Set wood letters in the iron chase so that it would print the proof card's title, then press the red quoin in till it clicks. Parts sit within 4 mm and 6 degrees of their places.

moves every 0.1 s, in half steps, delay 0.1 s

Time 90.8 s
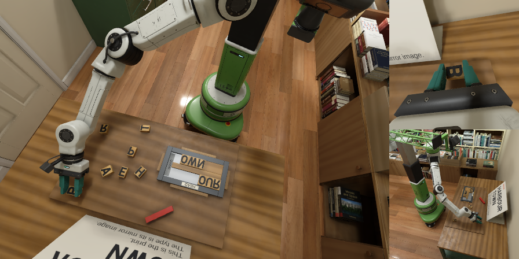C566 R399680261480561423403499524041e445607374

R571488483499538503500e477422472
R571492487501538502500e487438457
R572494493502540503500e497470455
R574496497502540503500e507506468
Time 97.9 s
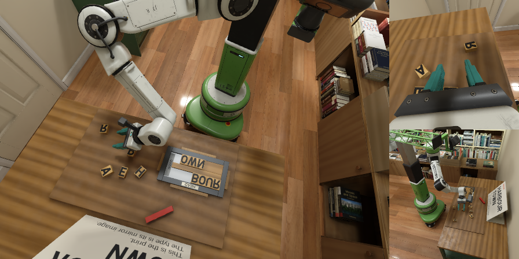C566 R426678318420560508510500599050e440590374

R441516573501496502500e507536621
R458516552501496502500e511530584
R480508525
R496500505
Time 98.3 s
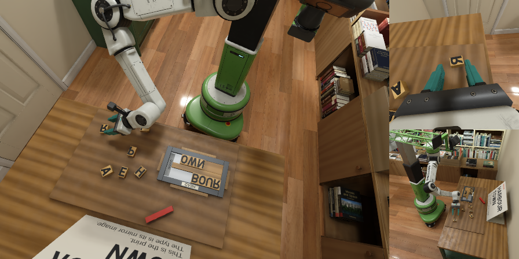C566 R415681332420559506508500600050e441595392

hold
hold
R480512502500498500507e508522518
R460524502e517542534
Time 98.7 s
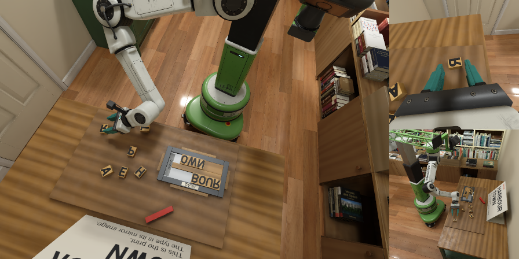C566 R414682332419559506507500600050e442597393

R453530506e521548536
R461528504e520542528
R474526503e517536518
R486522499e515530510
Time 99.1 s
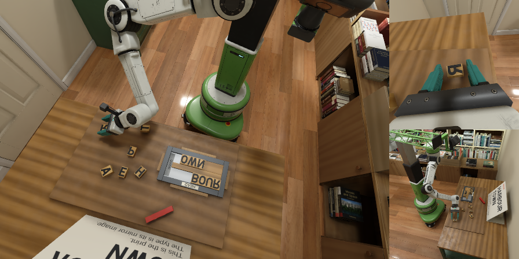C566 R406688333420559505507500600057e446606399

R494514501
hold
R500500500
hold
hold
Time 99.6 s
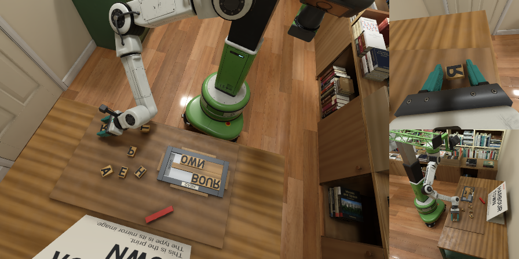C566 R405690333419559505506500600057e447608399

R500500500500500500460
R500500500500500500460
R500498500500500500460
hold
R500498500500500500460
R500500500500500500460
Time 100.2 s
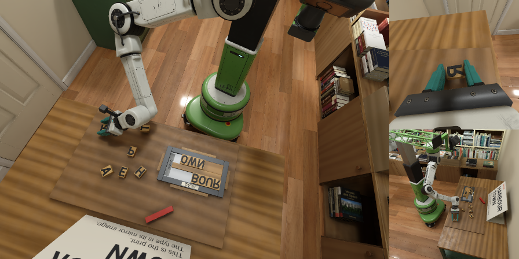C566 R405690333419559505506500600042e447608399

R500500500500500500490
R500500500500500500490
R500488500500500500490e502500512
R500466500e506502527
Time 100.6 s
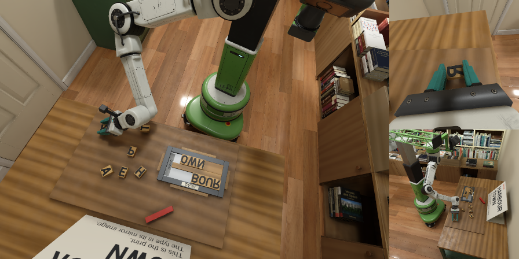C566 R405689332419559505506500600041e447608400

R510452485e514518524
R528452456500502500500e515534494
R545462430503504501500e507536452
R559472418504506500500
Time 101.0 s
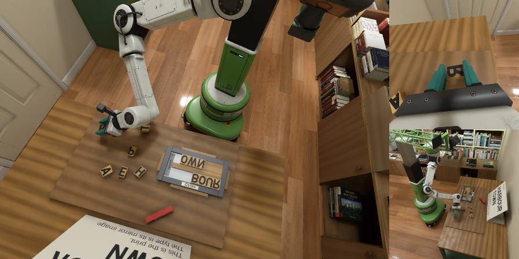C566 R409681327420559506507500600041e449611402

R570482414504506500500
R579488416504506500500
R583492420504506500500
R589494426504506500500e521524400
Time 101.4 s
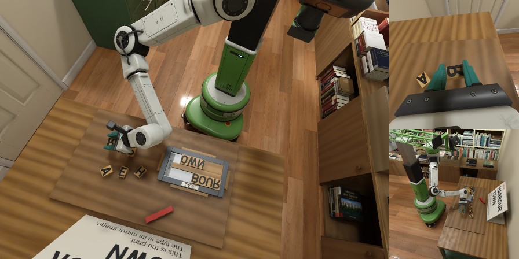C566 R426677307420559512512496599041e452620379

R593496433504506500500e527520402
R596498438504506500500e515486390
R602500444504506500500e499432362
R603498450504506500500e501406349
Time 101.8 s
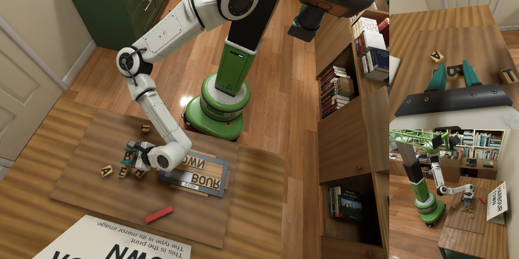C566 R443677295421559517516493599041e455621363

R605498458504506500500e525420359
R608500463503508498500e546444375
R610504467503508498500e560460387
R612506470503506498500e568474401
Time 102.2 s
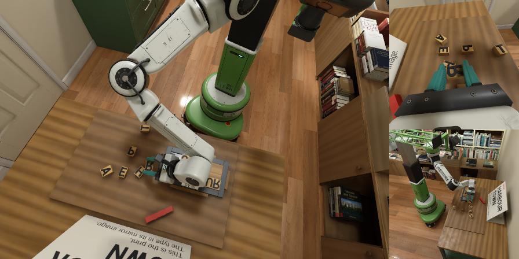C566 R468677286422558522521490597041e463603328

R613506477503506498500e575484413
R614508481503506498500e580492422
R605514486503504498500e579492432
R589518490503504498500e575488441
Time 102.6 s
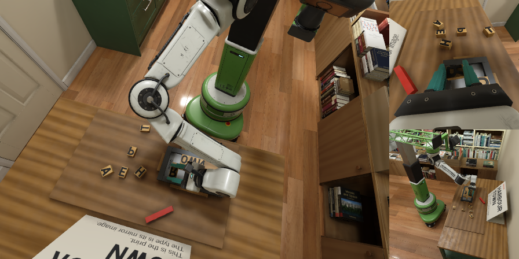C566 R492680282423558527524487596041e479601311

R559516494e555486459
R528508496e528490480
hold
hold
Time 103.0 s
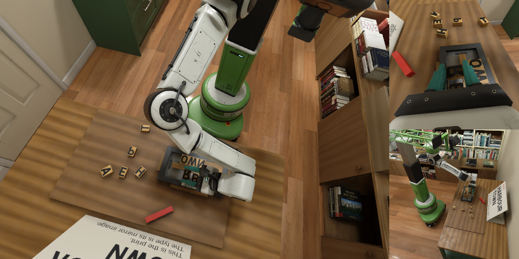C566 R499682281424558528525486596041e486599306

hold
R499512503e507500496
R499522503e512500493
R500522500e514500492
R499514498e510496494
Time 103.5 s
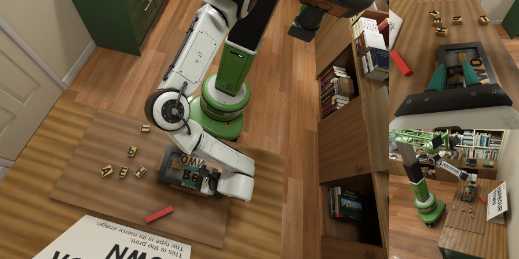C566 R499685281424558528525486596041e488599305

R500506496e509496495
R500504493497500499500e505498497
R502506496489500501500
R504508502481500504500
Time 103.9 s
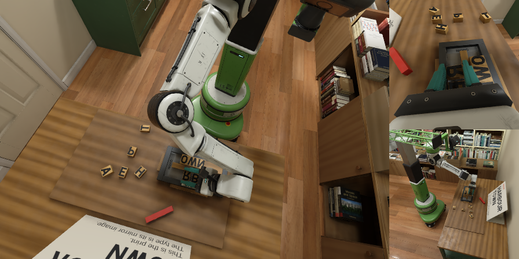C566 R499686280424559528525487596041e489599304

R506512503480500505500
R508512502484500504500
R508508502
hold
